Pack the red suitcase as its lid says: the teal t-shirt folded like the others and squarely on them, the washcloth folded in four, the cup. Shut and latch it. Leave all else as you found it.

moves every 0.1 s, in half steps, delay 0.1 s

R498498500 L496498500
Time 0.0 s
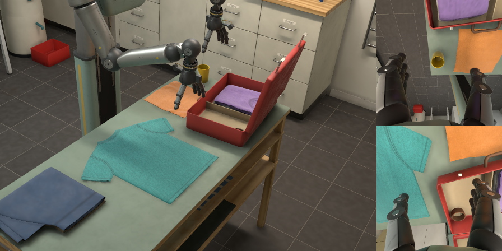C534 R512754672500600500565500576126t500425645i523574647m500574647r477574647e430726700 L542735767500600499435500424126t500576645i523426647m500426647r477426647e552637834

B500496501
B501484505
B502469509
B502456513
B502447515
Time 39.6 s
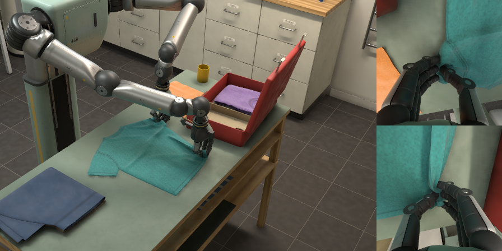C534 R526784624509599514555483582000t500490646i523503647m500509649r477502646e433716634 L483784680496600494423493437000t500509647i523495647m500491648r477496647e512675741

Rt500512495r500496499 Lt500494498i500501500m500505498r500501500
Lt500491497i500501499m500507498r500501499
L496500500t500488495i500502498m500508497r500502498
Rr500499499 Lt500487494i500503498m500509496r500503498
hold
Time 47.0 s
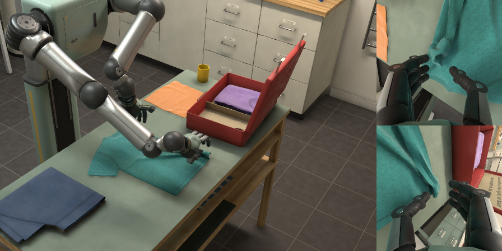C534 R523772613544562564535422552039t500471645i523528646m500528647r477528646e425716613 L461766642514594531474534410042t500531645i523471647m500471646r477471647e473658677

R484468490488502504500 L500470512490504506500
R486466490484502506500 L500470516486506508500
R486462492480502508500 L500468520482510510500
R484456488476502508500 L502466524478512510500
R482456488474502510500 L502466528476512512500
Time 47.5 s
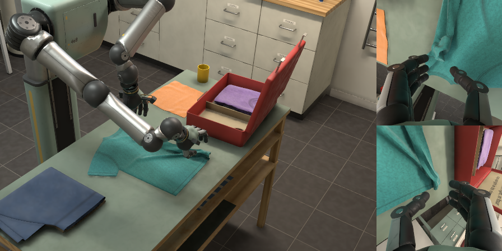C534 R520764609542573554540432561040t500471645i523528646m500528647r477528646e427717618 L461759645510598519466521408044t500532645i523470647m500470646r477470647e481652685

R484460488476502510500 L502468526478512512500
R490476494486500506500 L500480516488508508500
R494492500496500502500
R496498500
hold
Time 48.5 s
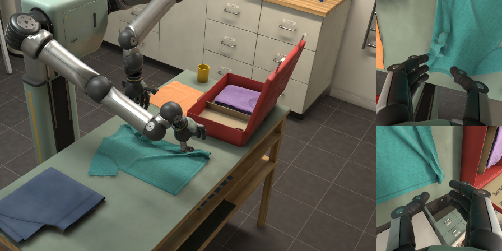C534 R516759603538582542544444570040t500471645i523528646m500528647r477528646e427715617 L459754646503600506459507409044t500532645i523470647m500470646r477470647e489647695

B501450500
B501446500
B501449501
B501457501
B501471500
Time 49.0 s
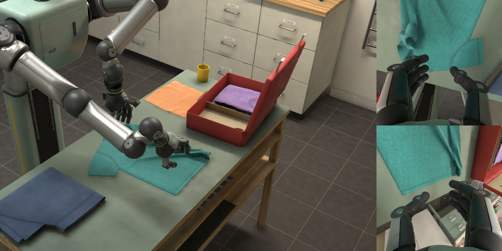C534 R501759581539581543544443569040t500471645i523528646m500528647r477528646e415715599 L444754623504600507459508409044t500532645i523470647m500470646r477470647e476647676

B500488500
hold
hold
hold
hold
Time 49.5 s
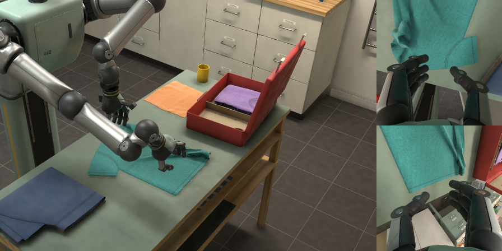C534 R499759579539582543544443569040t500471645i523528646m500528647r477528646e411715593 L442754621504600506459507409044t500532645i523470647m500470646r477470647e473647671

hold
R494496500
hold
hold
hold
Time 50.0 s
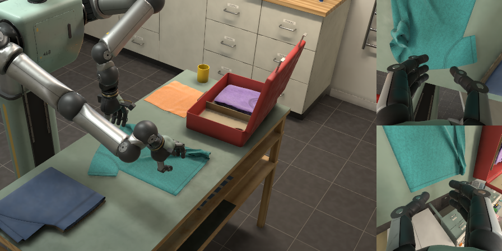C534 R499759577539582543544443569040t500471645i523528646m500528647r477528646e410715593 L442754620504600506459508409044t500532645i523470647m500470646r477470647e472647670

L506498514494500502500
L516500526490500504500
L524500534486500508500
L528500540484500508500t500499500r500501500
L530502544480500510500i500501500m500501500
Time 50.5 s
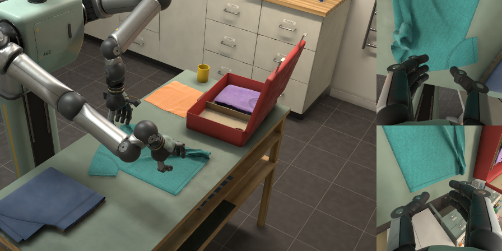C534 R499759577539582543544443569040t500471645i523528646m500528647r477528646e411715593 L447754626499600497459497409044t500532645i523470647m500470646r477470647e481648684

L530504546480500510500
L532506548478500510500
L532506548478500510500t500499500i500501500m500501500r500501500
L534508550478500512500
L532510548476500512500t500498500i500501500m500501500
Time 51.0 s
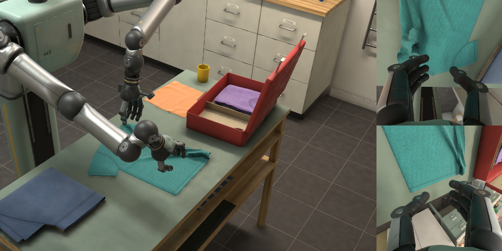C534 R499759578539582543544443569040t500471645i523528646m500528647r477528646e411715593 L455755637491597479459477412042t500531645i523471647m500471646r477471647e490653709

L532512546476500512500i500501500e499540624
L530514542476500510500i500501500m500501500r500501500
L526514538478500510500i500501500
L524516534478500510500
L522518528480500510500
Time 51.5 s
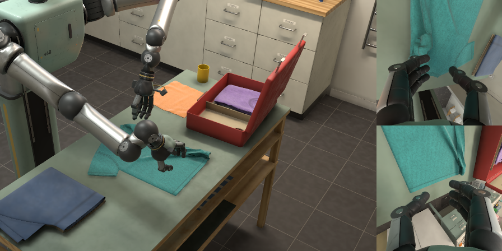C534 R499758578539582543544443569040t500471645i523528646m500528647r477528646e411715593 L463759648481589458463454419039t500529645i523472647m500472646r477472647e489664743

L518520526480500510500t500499500i500501500m500501500r500501500
L516522522480500508500
L514526520482500508500e478538546
L514528520484500508500e480534536
L512530518486498506500m500501500
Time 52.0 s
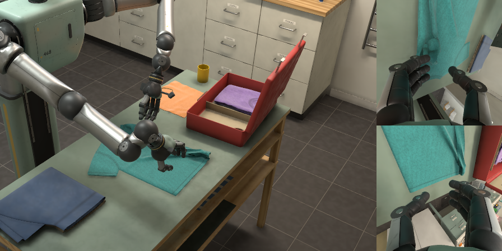C534 R499758578539582543544443569040t500471645i523528646m500528647r477528646e411715593 L468766654474578443467438429038t500528645i523473647m500473646r477473647e482675762

L510530514486498506500
L506530510488500506500
L504528508490500504500
L502526506490500504500
L500524506492500504500e498522500
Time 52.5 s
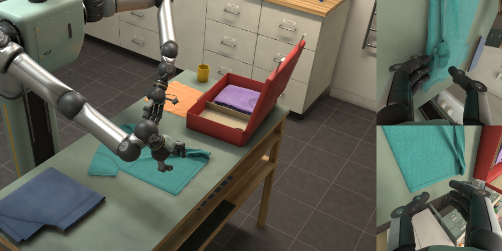C534 R499759578539582543544443569040t500471645i523528646m500528647r477528646e410715593 L471775658470569434471428437037t500528645i523473647m500474646r477473647e479681767

L498518504494500502500e498520500
L498508502
hold
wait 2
L498498498
L496498496
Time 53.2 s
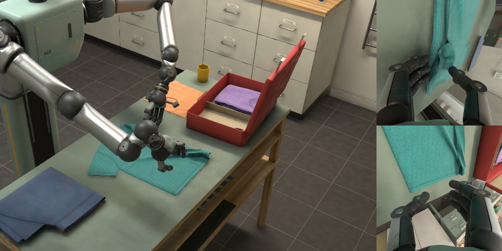C534 R499759578539582543544443569040t500471645i523528646m500528647r477528646e410715593 L471777658469567432472426439037t500528645i523473647m500474646r477473647e478683767

L496498496
hold
hold
hold
R494498498
R496498494500504500500
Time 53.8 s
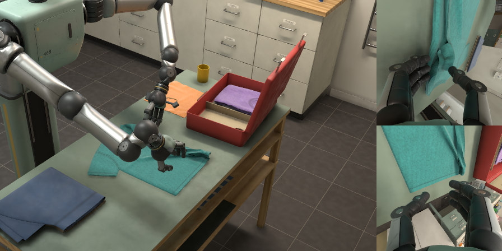C534 R499759578539582543544443569040t500471645i523528646m500528647r477528646e410715593 L471777658469567432472426439037t500528645i523473647m500474646r477473647e478683767

R496498486500508500500
R496498480500512498500e490510490
R496500474498516498500e486514486
R496500470498518498500e484518486
R496498466498520496500e482520486
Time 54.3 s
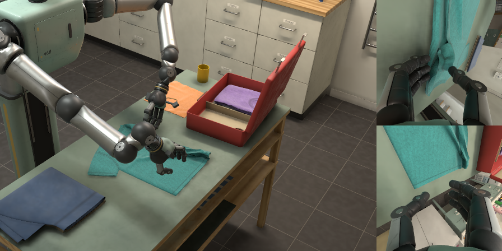C534 R499759572543582537551443565040t500471645i523528646m500528647r477528646e409717591 L471777658469567432472426439037t500528645i523473647m500474646r477473647e478684767

R496496464500522494500e478522486
R498496466500522492500e476524484
R500494470500522492500e472526484
R500494478500522490500e468530482
R500492488502520488500e464532482
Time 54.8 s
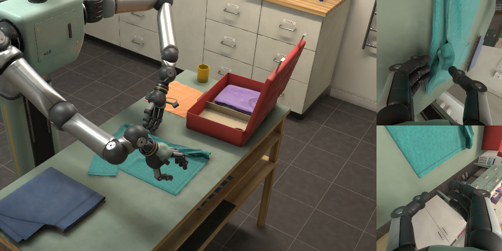C534 R500758563555579527560440554040t500471645i523528646m500528647r477528646e403723588 L471777658469567432472426439037t500528645i523473647m500474646r477473647e478684767

R502488498502514486500e464530480
R504474506496504482500e464522476
R506452508484492478500e466510466
R510424508466474474500e472492454
R510402508448458472500e480474442
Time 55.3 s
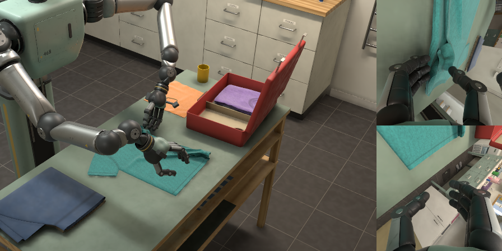C534 R503748563569570518548437562040t500471645i523528646m500528647r477528646e392729579 L471777658469567432472426439037t500528645i523473647m500474646r477473647e478684767

R504392514436448472500e480460434
R494400524430440474500e480452432
R484412530424434478500e478444432
R474424528418432484500e478430430
R466436520412430488500e474420430
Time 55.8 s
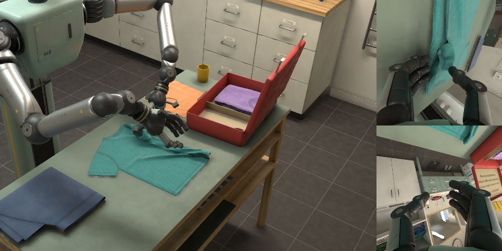C534 R501722570575565512490493599040t500471645i523528646m500528647r477528646e386716561 L471777658469567432472426439037t500528645i523473647m500474646r477473647e478684767

R458452510410430495500e468418434
R446470502410432501500e464416440
R436488494414432506500e458418446
R426506486420432512500e452420452
R416520478428434516500e446424458
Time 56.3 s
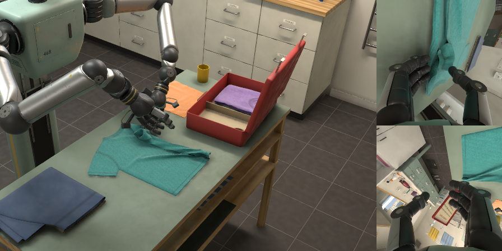C534 R489716570570571503440557557040t500471645i523528646m500528647r477528646e378698548 L471777658469567432472426439037t500528645i523473647m500474646r477473647e478684767

R408530475434438520500e442426464
R400538469440440524500e442432472
R396542467448444526500e440440478
R390544467458448528500e436446480
R388544467464450530500e438454486 Le502504496
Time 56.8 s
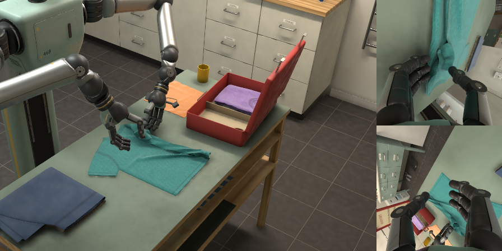C534 R460728562553585493417550475040t500471645i523528646m500528647r477528646e357676537 L471777658469567432472426439037t500528645i523473647m500474646r477473647e478684767

R388542471472454530500e438462490
R392540479478458528500e442466494
R394538485484460526500e446474498
R400534491488464524500e450478500
R408530497492468522500e454484500
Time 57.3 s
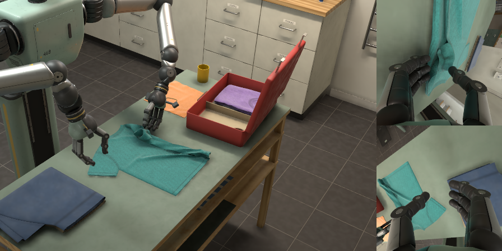C534 R433738556535593491425523438040t500471645i523528646m500528647r477528646e342669535 L471777658469567432472426439037t500528645i523473647m500474646r477473647e478684767

R418526500496472518500e462488504
R430522502498476516500e464490502
R440518506500478514500e472494502
R448514508502482512500e476496502
R460512508502486508500e480496502
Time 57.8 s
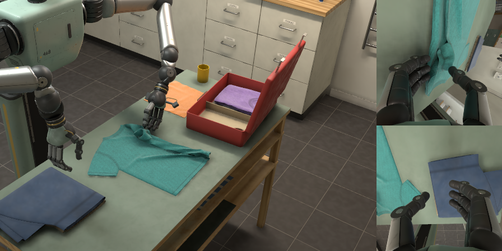C534 R412746557522598496441510420040t500471645i523528646m500528647r477528646e329666536 L471777658469567432472426439037t500528645i523473647m500474646r477473647e478684767

R472508506502490506500
R482504504
hold
hold
hold
hold
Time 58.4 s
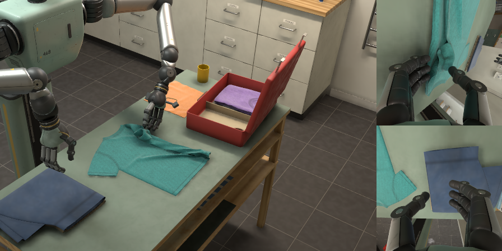C534 R408747558519598498444509418040t500471645i523528646m500528647r477528646e327666536 L471777658469567432472426439037t500528645i523473647m500474646r477473647e478684767

hold
R500500498
hold
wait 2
L496500496
L494500490
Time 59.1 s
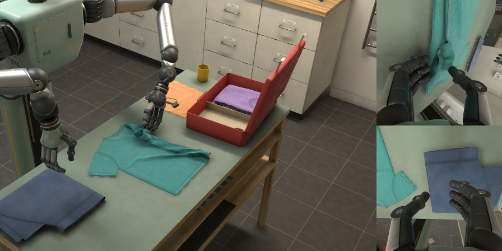C534 R409747557519598498444509418040t500471645i523528646m500528647r477528646e327666536 L471777658469567432472426439037t500528645i523473647m500474646r477473647e478684767

L490500484
L488500482
L488500480
L486500478
L486500478
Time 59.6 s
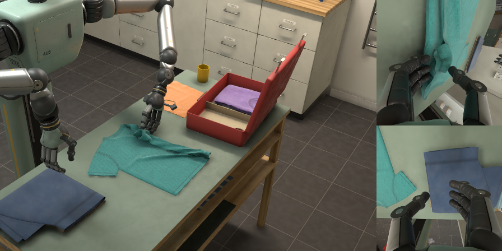C534 R409747557519598498444509418040t500471645i523528646m500528647r477528646e327666536 L469778653469567432472426439037t500528645i523473647m500474646r477473647e481685763

L486502478
L486500478
L488500480e512502476
L490500484e512498476
L492500488e508500484
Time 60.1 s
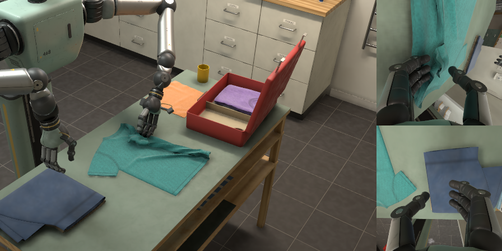C534 R409747557519598498444509418040t500471645i523528646m500528647r477528646e327666536 L466778647469567432472426439037t500528645i523473647m500474646r477473647e483686758

hold
hold
L498498500
hold
hold
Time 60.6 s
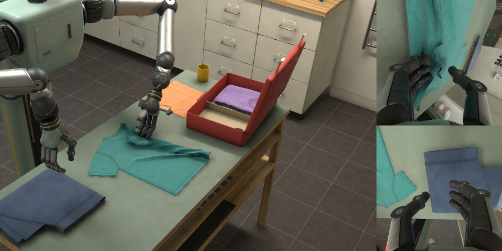C534 R409747557519598498444509418040t500471645i523528646m500528647r477528646e327666536 L465778645469567432472426439037t500528645i523473647m500474646r477473647e484686756

hold
hold
L498498500506502498500
L498496498512502494500t500499500r500501500
L498494492516504492500i500501500
L496494490518504490500m500501500
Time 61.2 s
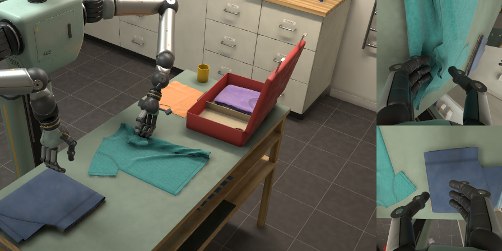C534 R409747557519598498444509418040t500471645i523528646m500528647r477528646e327666536 L465778645470572437469430435036t500528645i523473647m500474646r477474647e485685755

L494494490520504490500r500501500
L494494490522504490500t500499500i500501500r500501500
L494496490522504488500i500501500
L494500490522506488500t500499500i500501500m500501500r500501500
L494502488520504490500t500499500i500501500
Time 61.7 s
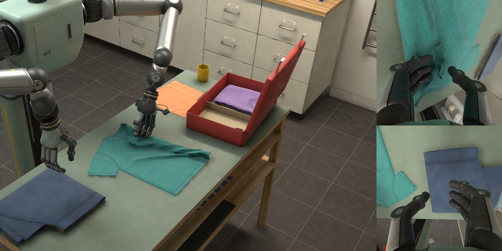C534 R409747557519598498444509418040t500471645i523528646m500528647r477528646e327666536 L464778642476586455460449424034t500527645i523475646m500475646r477475647e490680740

L492504486518504490500t500499500i500501500r500501500
L492508488516504490500t500497499r500502500
L492510490514502492500t500499500i500501500m500501500r500501500
L494508492512502494500
L496506492508502494500t500499500i500501500r500502500
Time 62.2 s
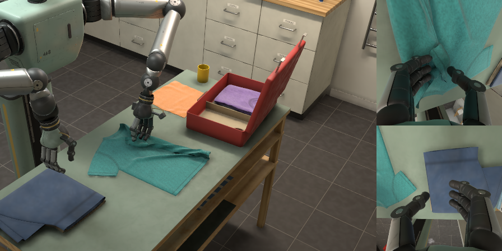C534 R409747557519598498444509418040t500471645i523528646m500528647r477528646e327666536 L462780639482593467455463419032t500525645i523476646m500476646r477476647e493678727

L496504496i500500501m500499500r500501500
L496500498t500496499i500502500m500501500r500502500
L496498498t500499500i500501500
L496498496500500500500t500496500i500505500m500504500r500505500
L496498496t500496500i500505500m500504500r500505500
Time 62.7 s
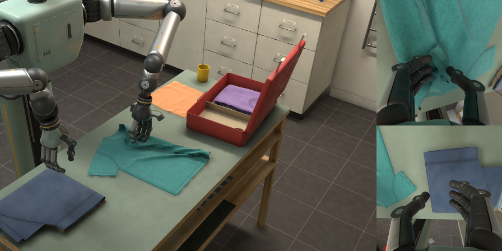C534 R409747557519598498444509418040t500471645i523528646m500528647r477528646e327666536 L461781637483594470454466418028t500523645i523478647m500477646r477479647e493678721

L496498498t500496500i500505500m500505500r500505500
L496498498t500496500i500506500m500504500r500505500
L496498498t500496500i500505500m500505500r500505500
L498498498t500496500i500505500r500505500
L498498498t500496501i500506500m500504501r500505500
